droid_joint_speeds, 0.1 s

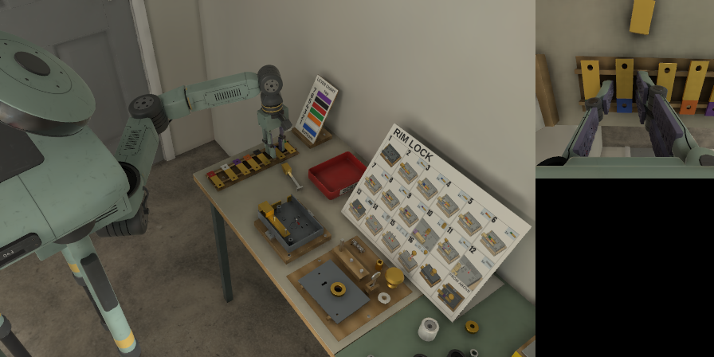R joints -55 90 81 86 85 96 64, 783 95 28, -1 -12 -99, -100 9 0, 30. Torso joints 546. Base. Camera 21 -814 1106, 43 55 -72, 77 -63 -1

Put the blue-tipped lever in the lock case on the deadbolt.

[0.00, 0.00, 0.00, 0.00, 0.00, 0.00, 0.00, 0.90, 0.000, 0.000, 0.000, 0.00]
